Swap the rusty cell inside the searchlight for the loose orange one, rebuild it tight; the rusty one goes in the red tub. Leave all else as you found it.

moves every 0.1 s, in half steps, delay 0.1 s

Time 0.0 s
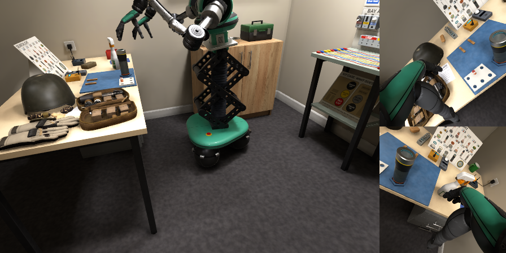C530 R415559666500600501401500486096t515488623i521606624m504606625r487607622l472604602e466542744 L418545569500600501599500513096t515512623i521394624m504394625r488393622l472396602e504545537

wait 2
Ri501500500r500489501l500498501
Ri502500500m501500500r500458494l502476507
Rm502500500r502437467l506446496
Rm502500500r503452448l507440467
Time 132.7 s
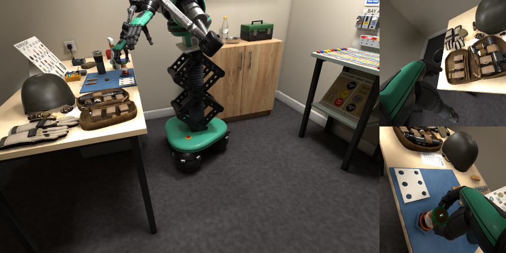C530 R387588618500600500445500416040t515520624i524575626m506576625r490542558l478541552e401508718 L443545507500600500568500573096t515512623i521394624m504394625r488393622l472396602e524551530

Rt500499500i500499500m500499500
Ri500501500m500501500
Rt500499500i500502500m500502500
Rt500498500i500503500m500503500
Rt500497500i500503500m500503500
Rt500495500i500505500m500503500r500500502l500499502
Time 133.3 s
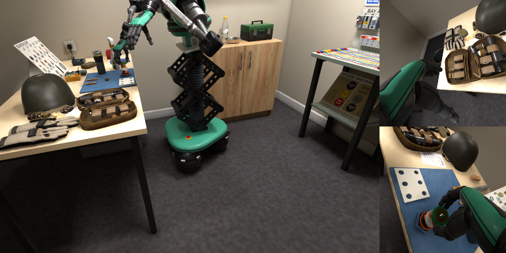C530 R387589618500600500445500416046t515517624i524578626m506579625r490542558l478541552e401508718 L443545507500600500568500573096t515512623i521394624m504394625r488393622l472396602e524551530

Rr500500504l501497503
Rt500497500r500499503l501498503
Rm500501500l500500502
R500488500r500500502l500500502
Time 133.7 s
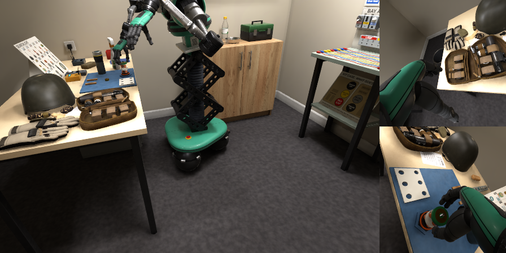C530 R387589618500600500445500416053t515513624i524581626m506581625r490541561l479539556e401508718 L443545507500600500568500573096t515512623i521394624m504394625r488393622l472396602e524551530

R500466500r500500502
R491450492t500505500i500495500m500495500r500499504l501500504e504466501
R477446480
R454458462500498500500t500505500i500495500m500495500l500500502
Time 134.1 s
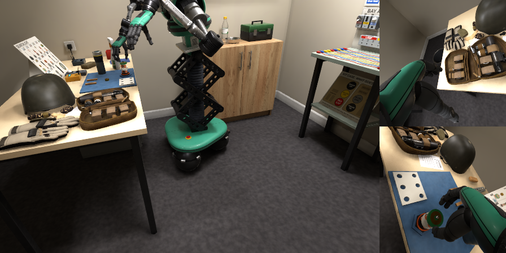C530 R385581617500600500445500416046t515516624i524578626m506577625r490540565l479539559e402503717 L443545508500600500568500573096t515512623i521394624m504394625r488393622l472396602e524551530

R433478446500496500500t500504500i500495500m500495500
R418496436500496500500t500504500
R415504433498496499500t500501500m500499500e485512426
R424522441t501506499i500496499m500497499r500501498l500500498
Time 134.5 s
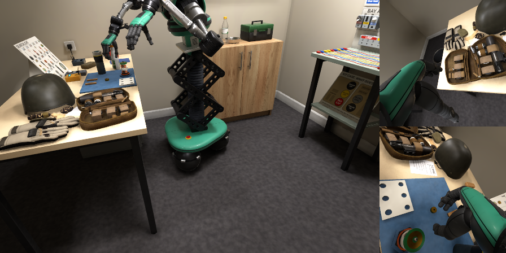C530 R370578605501600501448501415037t515520624i524573626m506573625r490540566l479539560e399503705 L443545507500600500568500573096t515512623i521394624m504394625r488393622l472396602e524551530

R442554454499498502500t501500500i500499500m500499500r500500501l501500500
R464580471500498503500t500504500i500498500m500498500r499500500l500500499
R482594487499496502500t499499500i500501500m500501500r500500501l500500501
R493586499t499499500i500501500m500501500e499544480
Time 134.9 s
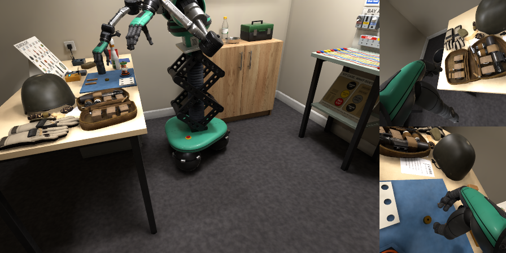C530 R361592598501600501449501414032t515523624i524571625m506571625r490540565l479539559e397513694 L443545507500600500568500573096t515512623i521394624m504394625r488393622l472396602e524551530

R500570503
R500542503
R502520501500500503500
hold
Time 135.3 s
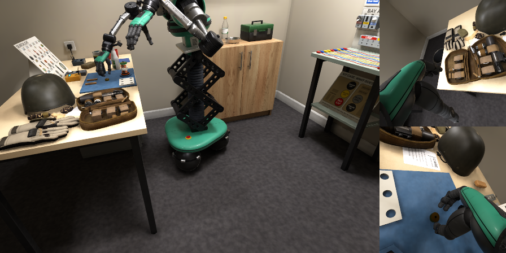C530 R361602598501600500450500413035t515522624i524572625m506572625r490540566l479539560e397518692 L443545507500600500568500573096t515512623i521394624m504394625r488393622l472396602e524552530

hold
R500498500
R500502500
R500518497
R500536497
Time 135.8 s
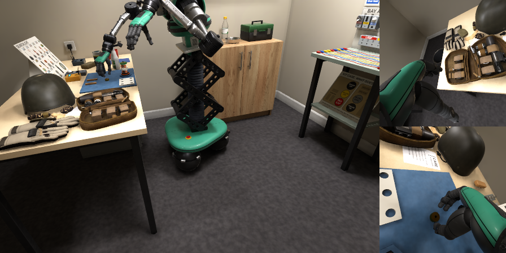C530 R361602598500600500450500413035t515522624i524572625m506572625r490540566l479539560e398518692 L443545507500600500568500573096t515512623i521394624m504394625r488393622l472396602e524552530

R500540497
R500534500
R500520500
hold
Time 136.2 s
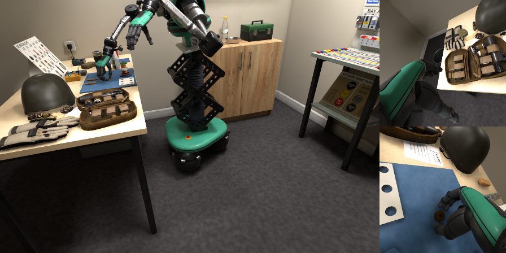C530 R361609598500600500450500413035t515521624i524572625m506572625r490540566l479539560e398523690 L443545507500600500568500573096t515512623i521394624m504394625r488393622l472396602e524552530

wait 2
R500502500t500502500i500499500m500498500
R500500500t501503500i500498500m500499500
Rt501508499i500496499m500497499r500500498l500500498
Rt501511498i499494499m500495499r500500497l501500497
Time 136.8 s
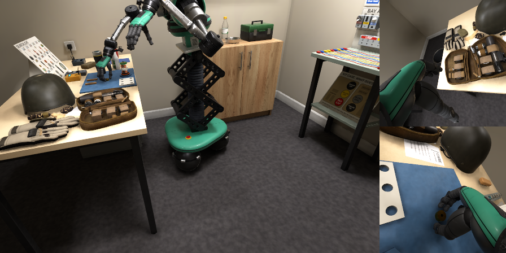C530 R361609598500600500450500413033t515523624i524571625m506571625r490540566l479539560e398523690 L443545507500600500568500573096t515512623i521394624m504394625r488393622l472396602e524552530

Rt501510498
Ri500496500m500496500r500500497l501501497
Rt500505499m500496499r500500497
Ri500497499l500500498
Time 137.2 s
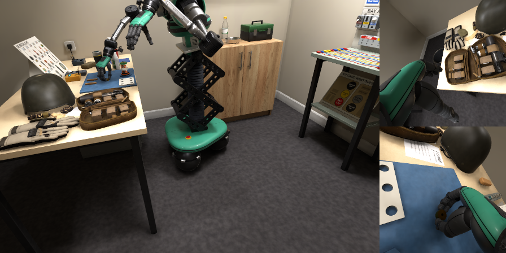C530 R361609598500600500450500413020t516531623i523565625m506567625r491540562l479540556e398523690 L443545507500600500568500573096t515512623i521394624m504394625r488393622l472396602e524552530

Rt500506499i500496499m500495499r499500497l500500498
Rl500500498
Rr500501497l500501498
Rt500503499i500499500m500497499r500501498l500501498
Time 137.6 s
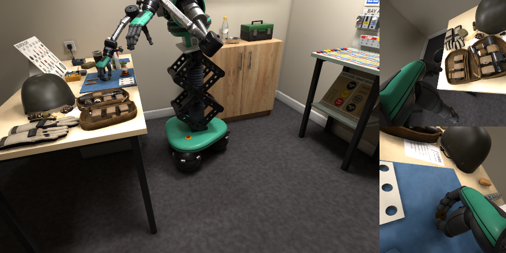C530 R361609598500600500450500413019t516531623i524564624m506566625r490540559l479540553e398523690 L443545507500600500568500573096t515512623i521394624m504394625r488393622l472396602e524552530

hold
Rt500504499r500501499l500501499
Ri499498500r500502499
R502498501
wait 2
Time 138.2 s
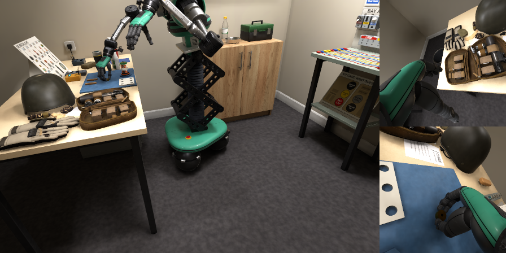C530 R361609598500600500450500413019t516531623i523564625m506566625r490543556l478542551e398522690 L443545507500600500568500573096t515512623i521394624m504394625r488393622l472396602e524552530

hold
R500466500500488500500
R500432500500474500500
R497398500500456500500
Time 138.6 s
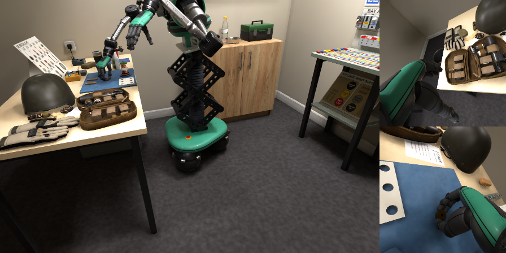C530 R361605598500600500454500411019t516531623i523564625m506566625r490543556l478542551e398520692 L443545507500600500568500573096t515512623i521394624m504394625r488393622l472396602e524552530

R503388503500444500500t500507499i500498499m500496499
R515382513498436499500t500508498i500497499m500495499e499486531
R533394529498434499500e499484534
R557426550500432500500t500508498i500496499m500494498
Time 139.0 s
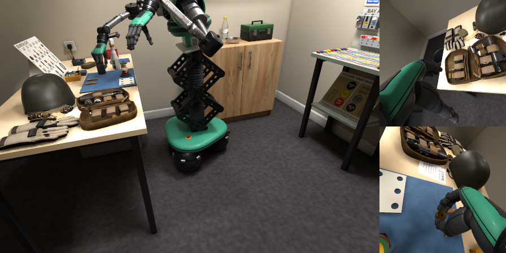C530 R363584599500600500491500400018t516531623i523564625m507566625r490543556l478542551e397517699 L443545507500600500568500573096t515512623i521394624m504394625r488393622l472396602e524552530

R579462567500432500500
R591488578501434498500
R589498578501436498500e511510560
R568514559501448498500t501509498m499494498e508510536
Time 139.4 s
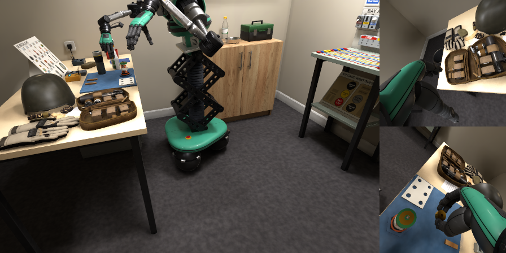C530 R378576612499600499536500407018t516531623i524563625m507566625r490543556l478542551e399518712 L443545508500600500569500573096t515512623i521394624m504394625r488393622l472396602e524552530

R544524538503464497500
R521520516503482497500
R508508507t500508498
R502502501t500506499i499498500m500496499
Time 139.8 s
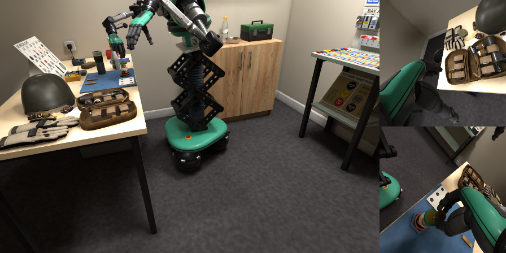C530 R386579619500600500555500417018t516531624i524563625m506565625r490543556l478542551e400520714 L443545507500600500568500573096t515512623i521394624m504394625r488393622l472396602e524552530

hold
hold
R503508500t500506498
R503516500
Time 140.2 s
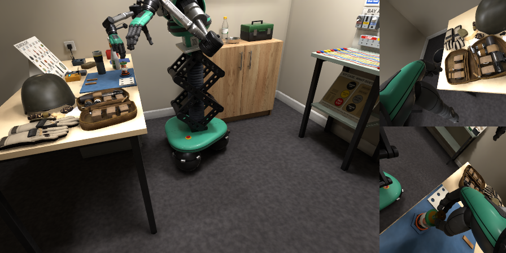C530 R386580619500600500555500417019t516531624i523564625m506566625r490543556l478542551e400520714 L443545507500600500568500573096t515512623i521394624m504394625r488393622l472396602e524551530

R503520500
R500518500
R500518500
R500516500
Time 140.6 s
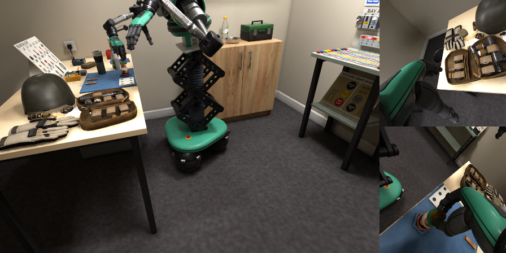C530 R386584619500600500555500417019t516531624i523564625m506566625r490543556l478542551e400522714 L443545507500600500568500573096t515512623i521394624m504394625r488393622l472396602e524552530

hold
R500502500
hold
hold
R500500500500534500500
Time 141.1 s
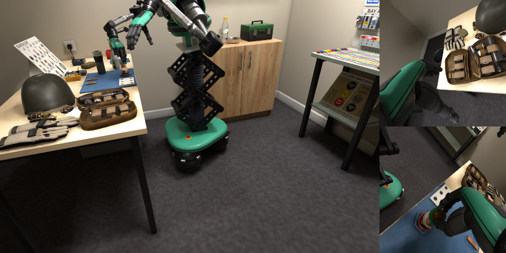C530 R386585619500600500555500417018t516531624i523564625m506566625r490543556l478542551e400523714 L443545507500600500568500573096t515512623i521394624m504394625r488393622l472396602e524551530

R502500501500570500500e510472546
R500500503500588500500t500508498i500497499m500495498
R502500501498586499500t500510498i500496499m500494498
R501500498498580499500t500511497m500493498
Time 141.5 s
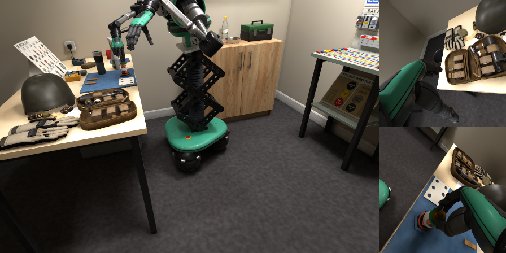C530 R386585619500600501513501401018t516531624i524563625m506566625r490543556l478542551e402517722 L444545507500600500568500573096t515512623i521394624m504394625r488393622l472396602e524552530

R503500500500576500500i499496499e505478510
R503502500501578498500m500493497
R501502498500584500500t501510497
R500500497500588500500
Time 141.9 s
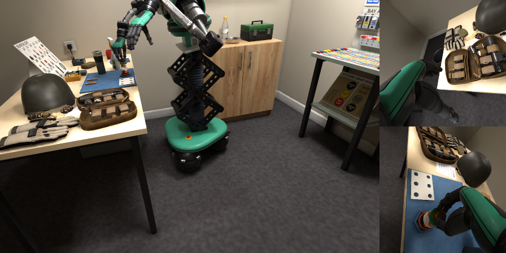C530 R387585619501600500460501408018t515532624i524563625m507566625r490543556l478542551e403515723 L443545507500600500568500573096t515512623i521394624m504394625r488393622l472396602e524551530

R500500497500590500500
R498500496500592500500e482520444
R498500496500596500500
R497500497503600500500e482518412
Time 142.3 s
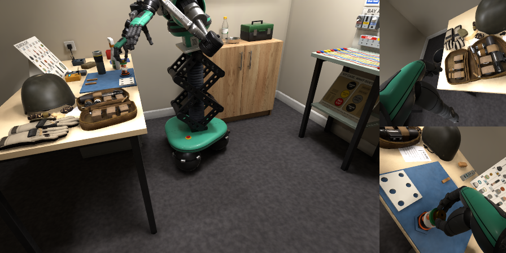C530 R387585618500600499414500449018t515532624i523563625m507566625r490543556l478542551e400519713 L443545507500600500568500573096t515512623i521394624m504394625r488393622l472396602e524552530

R497500497503606500500
R498500499503612500500e493526396
R498500499501616498500e500518391
R498500499503618497500e504486392
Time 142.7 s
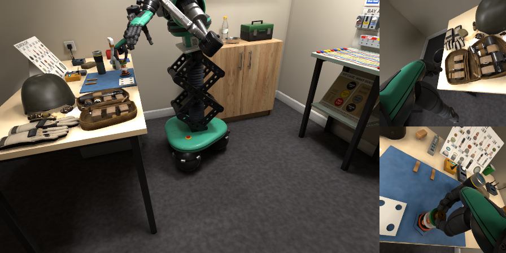C530 R386585618500600499402500520018t515532624i523563625m507566625r490543556l478542551e398523694 L443545507500600500568500573096t515512623i521394624m504394625r488393622l472396602e524551530

R498500499503618497500e507458395
R497498500504618498500e514444403
R497498500503618497500t502510497e519452415
R499498502501590498500t501505499i500499500m500497499e516472442
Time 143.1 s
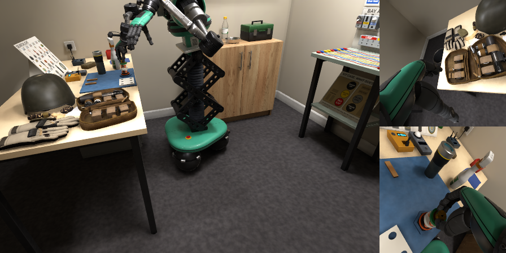C530 R385585617499600499447500585018t515531624i523563625m507566625r490543556l478542551e400515676 L444545507500600500568500573096t515512623i521394624m504394625r488393622l472396602e524552530

R500498500501548498500t501500500i500501500m500501500
R502500501500516497500t500499500i500501500
R501498498500504497500t500498500i500502500m500501500e502492494
Rt500498500i500502500m500502500e502488494
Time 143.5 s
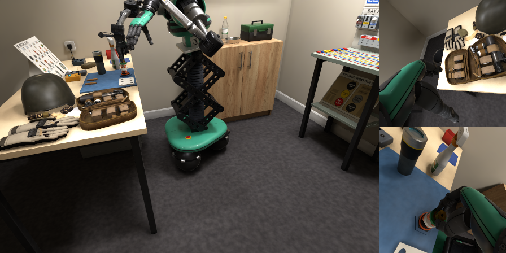C530 R385585618500600499476500597021t515529624i523564625m507567625r490543556l478542551e401513672 L443545507500600500569500573096t515512623i521394624m504394625r488393622l472396602e524552530

R501498498t500497500i500504500m500503500
Rt500491500i500509500m500509500r500499504l500499503
Rt500491500i500509500m500507500
Rm499503500r500497504l501498506
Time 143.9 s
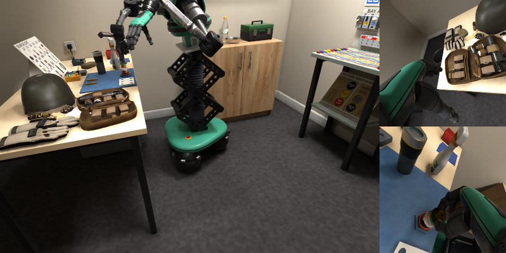C530 R385585617500600500476500597034t515523624i524571625m507574625r490542558l478541553e401512672 L443545507500600500568500573096t515512623i521394624m504394625r488393622l472396602e524551530

R502500501500498500500r500499505
R503498500500466500500l500500503
R504498501500422500500r500501503l500500502
R507496501499392502500r500500502e490454547
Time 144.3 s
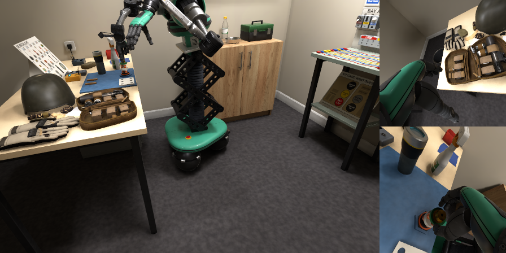C530 R385585617500600500462500592041t515519624i524575625m506575625r490541564l478540558e401510674 L443545507500600500568500573096t515512623i521394624m504394625r488393622l472396602e524551530

R506496502499384502500
R504496501500384503500e493450568
R504496501502384501500r500500501
R503496503500386500500e499464589
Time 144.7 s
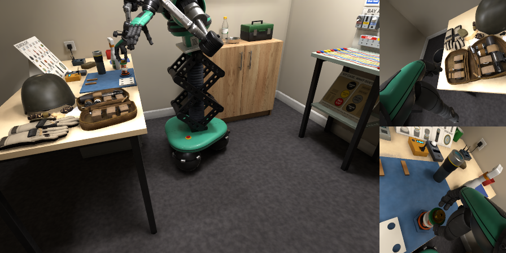C530 R386584617500600500407500537041t515519624i524575625m506575625r490540565l479539559e399501687 L444545507500600500569500573096t515512623i521394624m504394625r488393622l472396602e524552530

R502498504500386500500
R502498504499384502500e508482600
R502498504497384500500e513486597
R502498504498388499500e518482580
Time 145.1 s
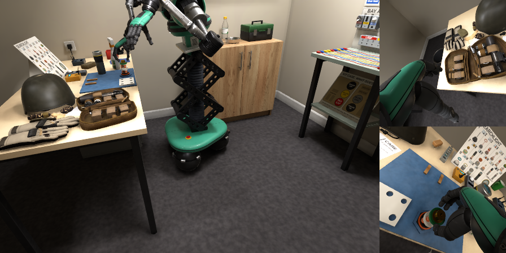C530 R387584618500600501409500458041t515519624i524575625m506575625r490540566l479539559e401496706 L443545507500600500569500573096t515512623i521394624m504394625r488393622l472396602e524552530

R499498504498392499500e520468550
R497498503497410500500
R496498502497436500500
R494496500497454500500
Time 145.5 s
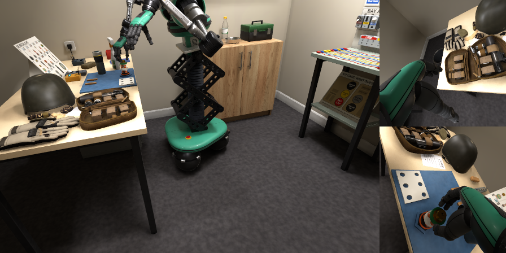C530 R388585619500600501457500410041t515519624i524575625m506575625r490540566l479539559e404490712 L444545508500600500568500573096t515512623i521394624m504394625r488393622l472396602e524552530

R494498500500460500500e502488491
R494498500500460500500
R497498500500456500500e484576542 Le502496501
R499502502500444500500e482618548
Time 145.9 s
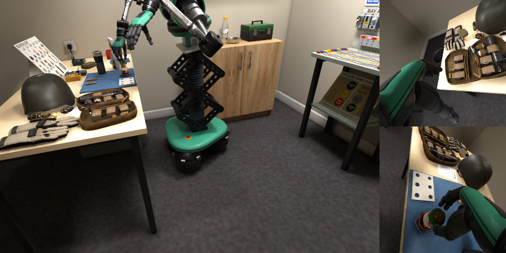C530 R387584619500600501484501401041t515519624i524575625m506575625r490540566l479539559e403494714 L444545507500600500569500573096t515512623i521394624m504394625r488393622l472396602e524552530

R496502505500432500500e487626536
R496502505500422500500e491618511
R497498503499408502500
R499500502500394500500
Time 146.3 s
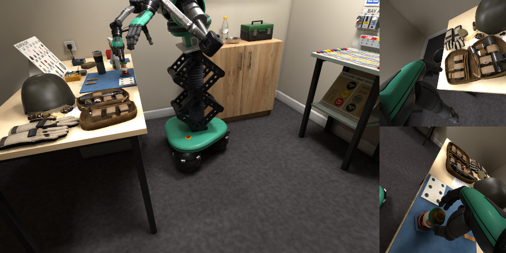C530 R387584619500600501531501405041t515519624i524575625m506575625r490540566l479539559e401516717 L443545508500600500568500573096t515512623i521394624m504394625r488393622l472396602e524551530

R497498497500386500500
R497500497500382500500e485520390
R497502497499382502500
R497502495500382503500t500502500i500498500m500498500e501498378
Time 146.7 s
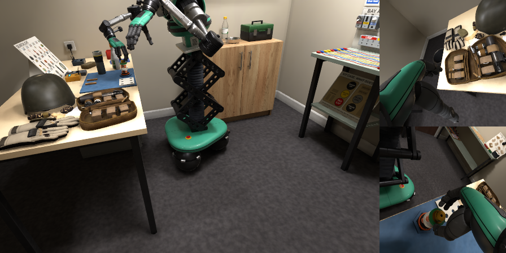C530 R386584619501600499589499455041t515519624i524575625m506575625r490540566l479539559e398522698 L443545507500600500568500573096t515512623i521394624m504394625r488393622l472396602e524552530

R497502495502384504500t500504500i500496500m500496500
R497502495502384504500i500496500m500496500
R498502496502384504500t500504500i500496500m500496500e519486405
R498502496503390505500i500496500m500496500
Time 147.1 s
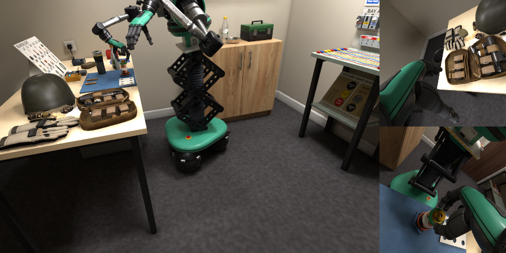C530 R386585618502600498594499533034t515522624i524571625m506571625r490540566l479539559e400522677 L443545507500600500568500573096t515512623i521394624m504394625r488393622l472396602e524551530

R497498497503428505500t500503500i500496500m500496500
Rt500503500i500496500m500496500
Rt500503500i500496500m500496500
Rt500503500i500496500m500496500
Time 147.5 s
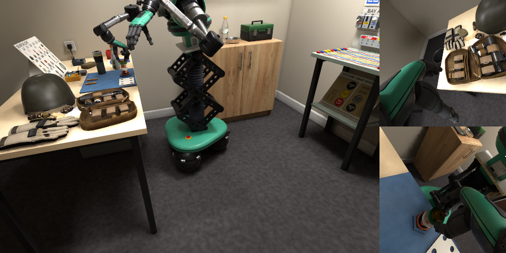C530 R386585618501600499573500568025t515526624i524566625m506566625r490540566l479539559e402520672 L444545507500600500569500573096t515512623i521394624m504394625r488393622l472396602e524551530

R499500502502502501500t500503500i500496500m501500500
Rt500504500i500495500m500501500
R498500499502504501500t500501500i500499500m500499500
R497500500500510500500t500504499i499497499m500495499r500500499
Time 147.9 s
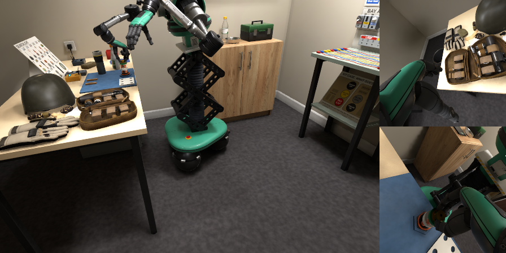C530 R385585618501600500574500567021t515528624i524563626m506566625r490540566l479539559e402520671 L444545507500600500568500573096t515512623i521394624m504394625r488393622l472396602e524551530

R499500502500548500500t501509498i499495498m500494498r500500497l500500497
R499500504500590500500t501510497i499494498l501500497e484508555
R502500504500614500500t502510497r500500497
R500498506498620499500t502511497m499494498r499500497l501501498e481506603
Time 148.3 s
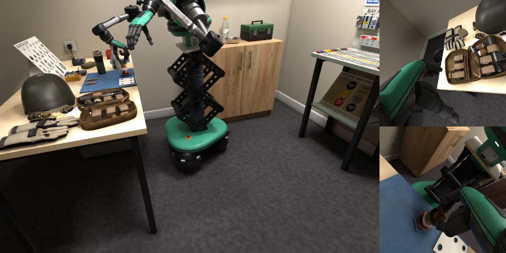C530 R385585618500600501595500533019t514530624i524562625m506564625r491540563l479539556e399522680 L444545507500600500569500573096t515512623i521394624m504394625r488393622l472396602e524552530

R502498504498620499500l500500498
R502498504498620499500r500500497l500500498e495498624
R505498504498618499500t503510497m500494498l500500498
R503498503498616499500r500501497l500501498e512484614
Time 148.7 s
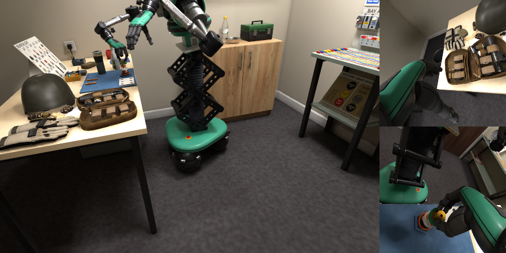C530 R386585619500600501588500453018t514530624i524562625m506564625r490540560l479540554e398522703 L444545507500600500568500573096t515512623i521394624m504394625r488393622l472396602e524552530

R503498503497608500500
R504498501497600500500
R506498500497592500500r500501498l500501499e515460559
R504498498498586499500
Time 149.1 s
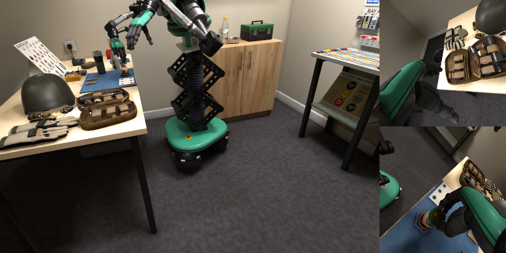C530 R386585619500600501535501406018t515530624i524562625m506564625r490541558l478541552e401516719 L443545507500600500568500573096t515512623i521394624m504394625r488393622l472396602e524552530

R503498500498580499500
R504498498500574500500r499501499l500500499e506458511
R506500500500574500500e505496512
R504500498500578500500e502530510
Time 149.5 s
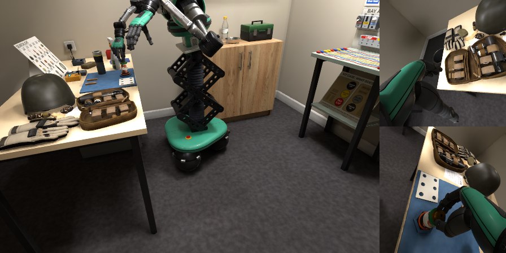C530 R387585619500600501481501402018t515530624i524562625m506564625r490542556l478542551e402510722 L443545507500600500568500573096t515512623i521394624m504394625r488393622l472396602e524551530

R501500498500584500500
R500500497500588500500
R501500496500592503500
R501500496502596501500e480520437
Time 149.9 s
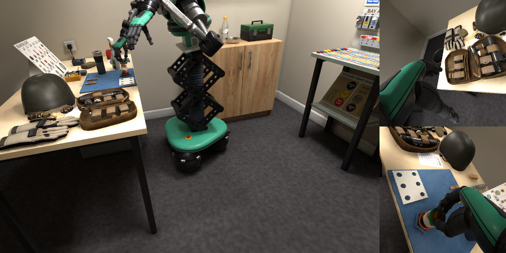C530 R387585619501600500430501428018t515530624i524562625m506564625r489542556l478541551e401516718 L443545508500600500568500573096t515512623i521394624m504394625r488393622l472396602e524551530

R501500496502598501500
R500500497500604500500e484518406
R501500496500612500500e488510396
R500500497503616500500
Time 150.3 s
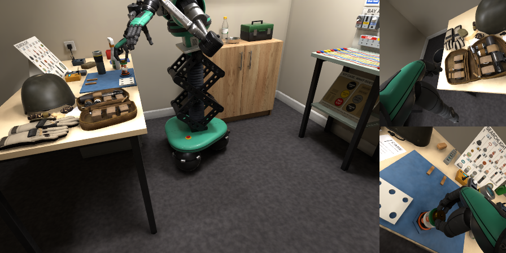C530 R386585618501600499401500490018t515530624i524562625m506564625r489542556l478541551e398519702 L443545507500600500568500573096t515512623i521394624m504394625r488393622l472396602e524551530

R500500497503618500500e501512389
R500500497503620500500e507490395
R501500498503620500500e513464400
R501498498501620498500e518452410
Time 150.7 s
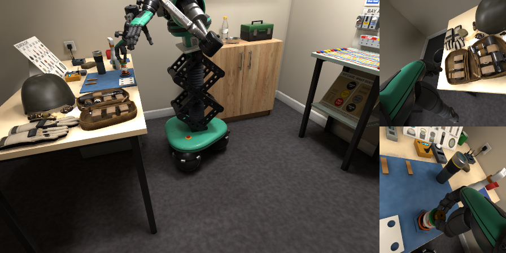C530 R386585618500600499425500566018t515530624i524562625m506564625r489542556l478541551e399518682 L443545507500600500568500573096t515512623i521394624m504394625r488393622l472396602e524552530

R498498499501606498500t501506499i499496499m500496499e519456426
R498498499501566498500t500501500i500499500m500499500
R498498499500528500500t500499500i500501500m500501500
Rt500499500i500502500m500501500
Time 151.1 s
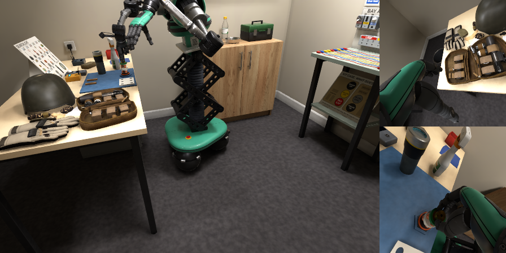C530 R385585618500600500475500597020t514529624i524563625m506565625r489542556l478541551e401513672 L443545507500600500568500573096t515512623i521394624m504394625r488393622l472396602e524551530

R501500498500502500500t501498500i500502500m500502500
Rt500497500i500503500m500502500
Rt500493500i500508500m500507499r500499502l500499501
Rt500492500i500509500m500510499r500498506l501497503
